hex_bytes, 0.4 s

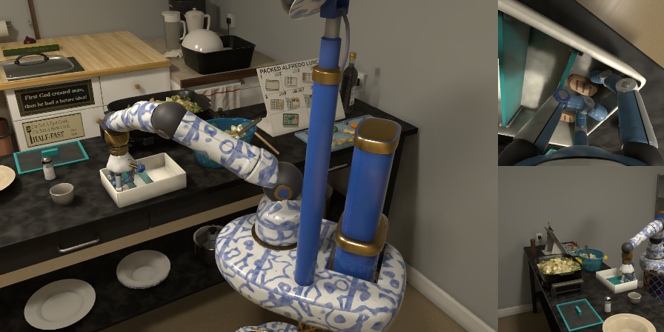R -403 838 1277, 0 100 -1, -87 0 -50, 39, tips 0 28 102, 22 12 148, -25 14 148. Base. Camera 1690, 1 50 87, 100 -2 0

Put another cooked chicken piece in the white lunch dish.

7E87D45D57FD7FE971B95800800800800800800800800800800800800
